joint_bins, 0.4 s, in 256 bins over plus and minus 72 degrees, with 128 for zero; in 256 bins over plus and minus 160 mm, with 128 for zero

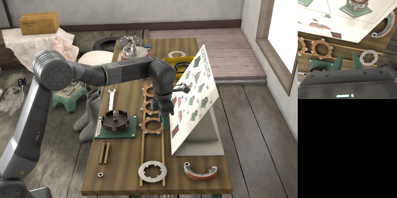R joints -16 41 57 0 82 16, 650 99 131, 0 0 -100, -1 -100 0, 32. Torso joints 362. Base. Camera 360 -839 929, 20 80 -57, 96 -27 -4

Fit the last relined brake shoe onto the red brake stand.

128 128 128 128 128 128 74 128 115 65 128
